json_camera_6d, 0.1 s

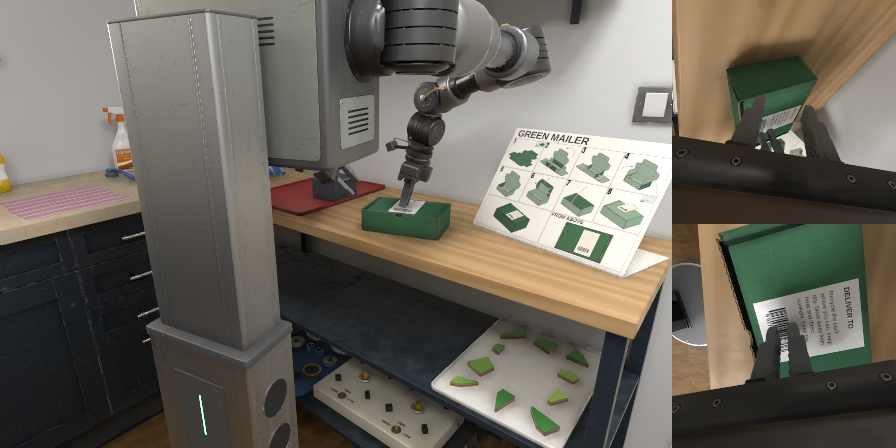R 189 -62 1206, -19 87 46, 44 -34 83, 10. L 46 -110 1244, 63 59 50, 34 -79 50, 40. Base. Camera 429, -3 -94 -33
{"right": {"position": [0.189, -0.062, 1.206], "rotation": [-0.876, -0.360, 0.320, 0.444, -0.344, 0.828], "gripper": 0.010}, "left": {"position": [0.046, -0.110, 1.244], "rotation": [-0.696, 0.147, 0.703, 0.340, -0.795, 0.503], "gripper": 0.040}, "base": [0.000, 0.000, 0.000]}

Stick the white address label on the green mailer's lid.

{"right": {"position": [0.187, -0.047, 1.203], "rotation": [-0.876, -0.361, 0.319, 0.442, -0.341, 0.829], "gripper": 0.010}, "left": {"position": [0.047, -0.109, 1.243], "rotation": [-0.696, 0.146, 0.703, 0.340, -0.795, 0.502], "gripper": 0.040}, "base": [0.000, 0.000, 0.000]}
